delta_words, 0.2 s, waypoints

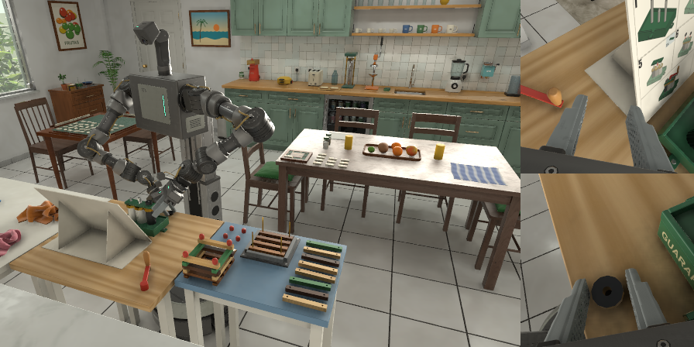R -448 863 1503, 60 71 -38, -53 0 -84, 38. L -409 675 1184, -68 70 -21, -30 0 96, 41. Base. Camera 880, 0 40 92, 100 1 0

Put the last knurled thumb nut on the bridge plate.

R right 0 close 38 B500500500
